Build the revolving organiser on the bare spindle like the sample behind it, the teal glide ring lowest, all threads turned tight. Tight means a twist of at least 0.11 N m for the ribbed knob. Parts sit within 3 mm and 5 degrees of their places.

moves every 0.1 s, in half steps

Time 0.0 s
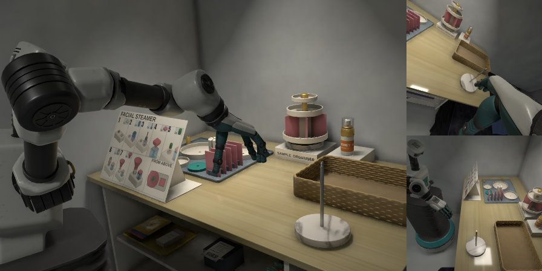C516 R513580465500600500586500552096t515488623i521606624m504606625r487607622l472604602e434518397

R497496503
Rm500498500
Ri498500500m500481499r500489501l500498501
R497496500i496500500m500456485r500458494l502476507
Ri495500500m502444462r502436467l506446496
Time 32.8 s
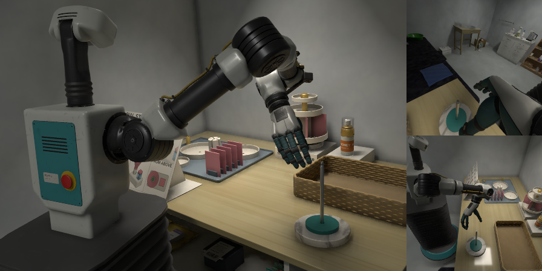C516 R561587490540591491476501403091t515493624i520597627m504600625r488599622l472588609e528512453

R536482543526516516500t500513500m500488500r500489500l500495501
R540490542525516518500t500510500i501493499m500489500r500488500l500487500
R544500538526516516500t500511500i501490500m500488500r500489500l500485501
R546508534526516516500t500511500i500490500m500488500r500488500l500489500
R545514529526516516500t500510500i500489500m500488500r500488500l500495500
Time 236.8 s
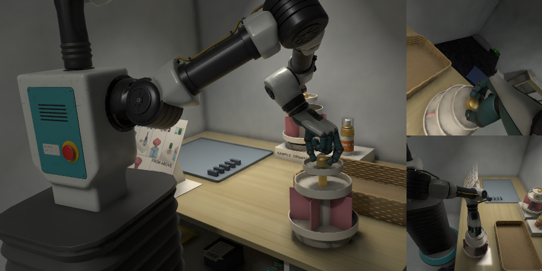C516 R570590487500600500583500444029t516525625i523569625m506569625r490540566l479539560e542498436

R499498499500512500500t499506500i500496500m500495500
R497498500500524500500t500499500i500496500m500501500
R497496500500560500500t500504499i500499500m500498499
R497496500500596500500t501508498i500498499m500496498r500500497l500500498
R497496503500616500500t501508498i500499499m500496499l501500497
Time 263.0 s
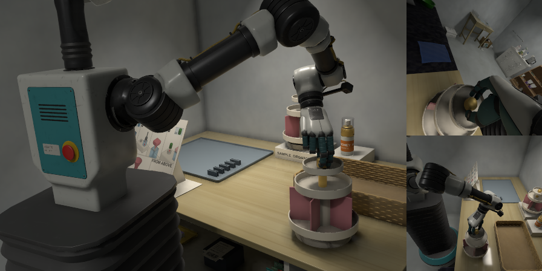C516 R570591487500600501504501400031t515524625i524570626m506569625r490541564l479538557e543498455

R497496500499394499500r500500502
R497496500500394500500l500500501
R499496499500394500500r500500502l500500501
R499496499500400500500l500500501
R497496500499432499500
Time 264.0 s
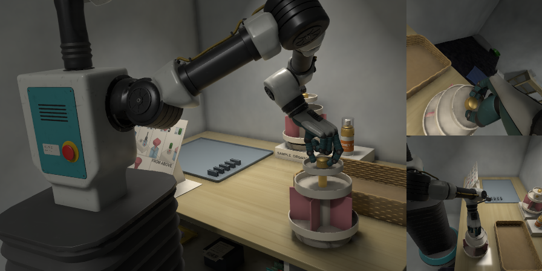C516 R570591487500600500583500444031t515524625i524570626m506569625r490540566l479539559e542498436

hold
R499498499
hold
hold
hold
R499496501500504500500t500507500i500493500m500495500
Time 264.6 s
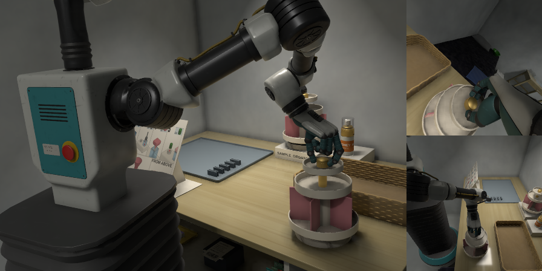C516 R570591487500600500583500444031t515524625i524569626m506569625r490540566l479539559e542499436

R499496501500506500500
R499496501500512500500t500507499i500493499m500494500
R497498500500524500500t501505499m500499500
R497498500500560500500t501509497i499495498m500497498r500500498l500501499
R497498500500596500500t502511497i499495498m500497498r500500497l501500497
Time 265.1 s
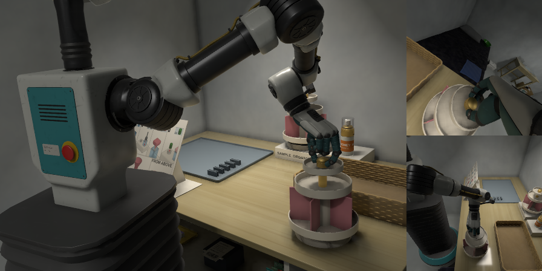C516 R571591486500600500570500429024t514526625i525565626m506565626r490540566l479539559e541495443

R499496501500618500500
R499496501500622500500t502510498r500500497l501500497
R499496499501624501500i499494499r500500497
R499496499501624501500
R499496499500624500500t503509498r500500497l500501498
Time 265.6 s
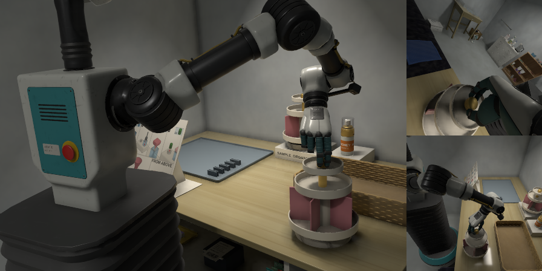C516 R571591487500600500467500406024t514527625i525565626m506566625r491540561l479539555e544500456

R499496499500624500500
R497496497501624499500
R497496497503622500500r499501498l500501499
R496496498503624500500
R496496498501618501500t505509498i498494498m499495498l500501499
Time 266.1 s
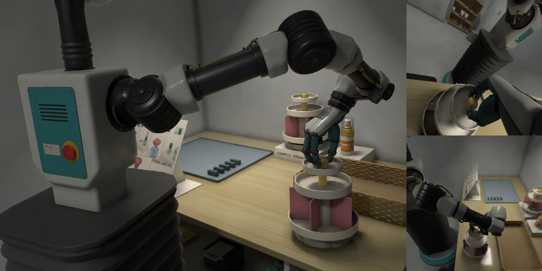C516 R571591487500600500404500471023t513528624i525565626m507567625r490541558l479541553e548511444

R494494500500578500500
R496494501500534500500
hold
hold
hold
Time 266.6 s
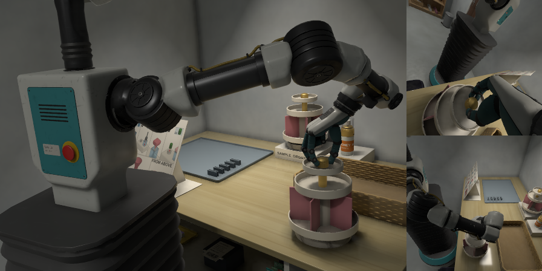C516 R571591487500600500400500506023t515527625i524564626m506566625r490541558l478541552e549516434

R497494500500492500500t501505499i499497499m500498499
R497494500500482500500t499500500i500499500m500501500
R497494500499448499500t499498500i500502500m500503500
R497494500499414499500t500496500i500503500m500504500
R496496501499392499500
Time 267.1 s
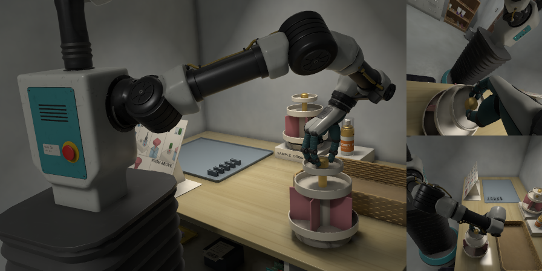C516 R571591487501600500406501466029t515524625i525567626m506569625r490541558l478541552e548511442

R496498501499390501500t500498500m500501500
R497498500499390501500i500503500m500499500r500500501l500500501
R499496499500390500500t500501500i500502500r500500502
R497496497500390500500l500499502
R497496497500390500500i499500500r500500503l500500503
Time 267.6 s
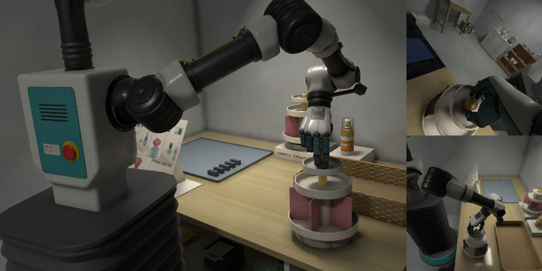C516 R571591487500600500463500407031t515524625i525570626m506569625r490541560l478541553e544502455

R497496500500390500500r500500504l501498504
R497496500500396500500l501499504
R497496500499432499500l501499503
R497496500499472499500r500500502l500500502
hold
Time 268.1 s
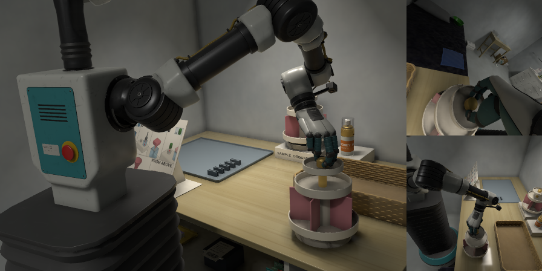C516 R571591487500600500529500404031t515524625i524569626m506569625r490541564l479539559e541495453

R497496500500500500500
R497496500r500499501
R497496500500502500500t500506500i500494500m501496500r500499501
R497498500500504500500
R496500498500510500500t500506499i500493499m500495500
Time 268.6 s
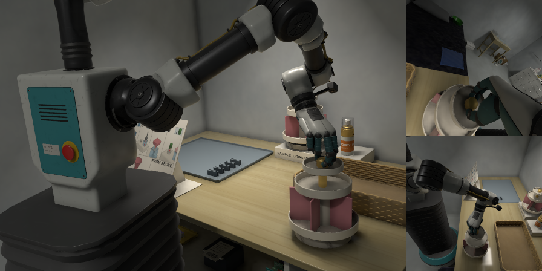C516 R571591487500600500528500404025t515526625i524566626m507567625r490540566l478539559e541495453

R496500498500516500500t500503499i500498499m500499500
R497500500500530500500t501508498i499496499m500498499r500500498l501500499
R497498500500550500500t501509498m500498499r500500497l501500497
R497498500500552500500t501506499i499497499
R497496497500534500500t502505499r500500497
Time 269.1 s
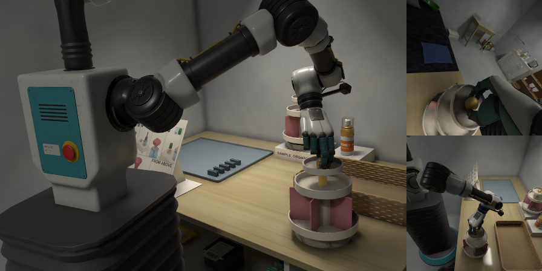C516 R571592487500600500497500400024t513527624i524565626m507567625r490540563l479540556e542498456

R496496498t504506499r500500497l500500498
Rm500496498l500500498
Rt504508498r500501498l500501498
Rt503510498i499496499m499495498r500501498l500501498
R496496498501506499500t503518495i499492498m499491497
R496496498501514499500t504525491i498488496m499488495r500501498
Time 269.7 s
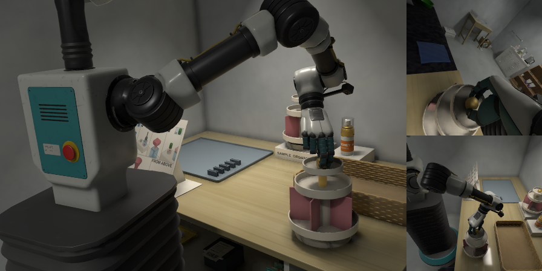C516 R571592487500600500494500400023t515528624i524565625m506566625r490541559l478541553e543498456

R496496498500522500500t504525491i498488496r500501498l500501498
R496498498500526500500t505525491i498487496m500488495
R496498498500534500500m500488496r500501498
R496500498500540500500
R496500498501544501500
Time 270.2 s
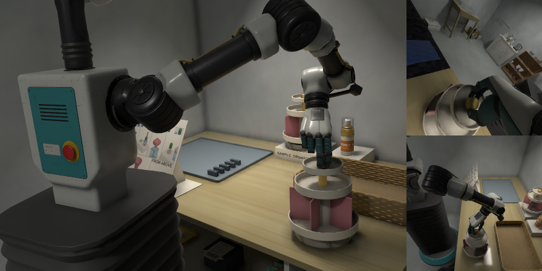C516 R571592487500600499470500405020t513529624i525563625m506566625r490542557l478542551e544501456

R496502498501544501500
R494502497503544500500t509525491r499501499
R493502498500544500500
R494500500500544500500
R496500498500542500500
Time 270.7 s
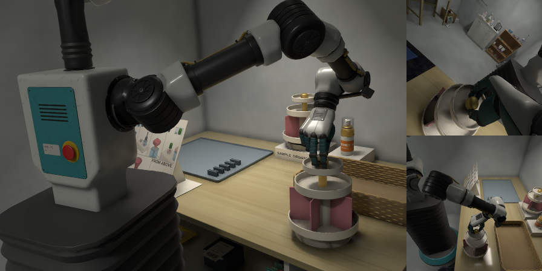C516 R571592487500600499439499421020t511530624i525564625m506565625r490543556l478542551e546505455

R497500497501528499500t512525491
R497500497
R497500497500504500500
Rt515525491i496487495m499489495
hold
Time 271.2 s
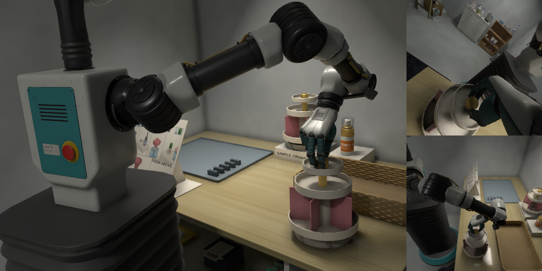C516 R571592487500600500430500429019t510530623i525563625m507565625r489543556l478542551e547506453

R497498497501494499500t508513497i498493498m499494498
R497496497501482499500t500501500i501500500m501500500
R496496498500470500500t500498500i501502500m500502500
R497494500500466500500t500496500i501504500m501504500
R497480500500470500500t502491500i500510500m500510500r500499502l500500502
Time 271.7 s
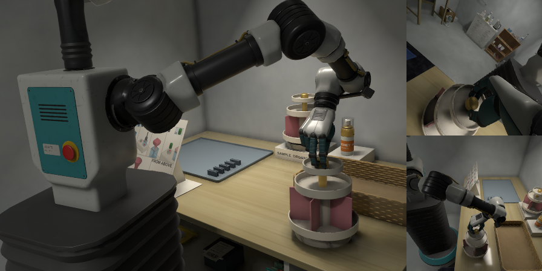C516 R570592487500600500443500418025t509527624i526566625m507567625r489543556l478542551e546504454

R499456499500478500500t504490500i499509500m500508500r501497503l500500503
R497432497500488500500t504494500i498506500r500498506l500499504
R496416498t503498500m500501500r500499504l501497504
R496408498t502501500r500500503l501497504
R497406500r500500502l501499503
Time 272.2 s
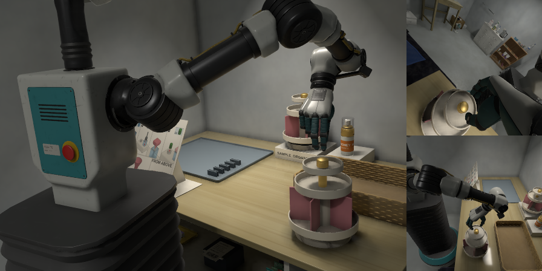C516 R571577487500600500451500413041t514519624i524574625m507574625r490540562l478539557e543498451

R497426500r500500502
R497460500r500500502l501500502
R497488500r500500502
Rr500500502l500500501
hold
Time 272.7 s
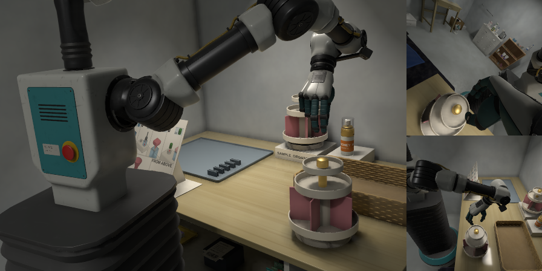C516 R571567487500600500451500413040t514519624i524574625m507574625r490540565l479539559e541494450

Rr500500501
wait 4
R496496501
hold
hold
R496496498
hold
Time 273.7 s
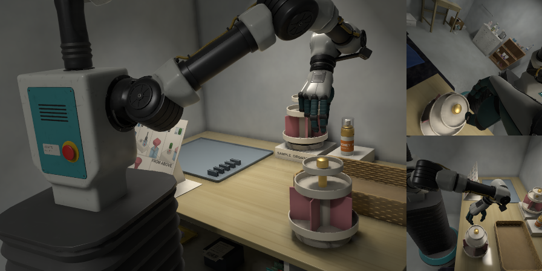C516 R570567487500600500451500413040t514519624i524574625m507574625r490540566l478539560e541494450

R497502497t501503500i500496500m500496500
R497534497t501506500i500497500m500498500
R499572499t500503500i500497500m500497500
R499594499t501507499i499497499m500497499r500500499l500500499
R497594500t500499500i500501500m500501500r500500501l501500500
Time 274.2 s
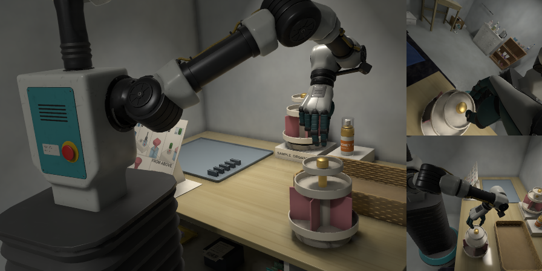C516 R571579487500600500451500413032t515524624i524570625m507571625r490540566l478539559e543499452

R496576498t501508499i499496500m499497500r500500499l501500499
R496554498t500497501i500502501m500502501r500500501l500500501
R496524498t500505500i500498500m500497500r500500499l500500499
R496506498t499495501i501502500m500501501r500500501l500500501
hold
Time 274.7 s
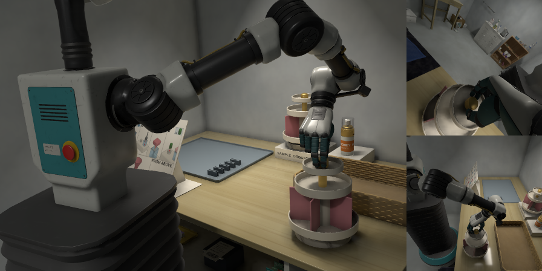C516 R571591487500600500451500413029t516526624i524569625m506570625r490540565l479539559e545503455

Rt499495500i500501500
Rt500498500
Rt500506500i500496500m500494500
R497496500500504500500t500506500i500491500
R497496500500510500500t500506500i500496500m500494499
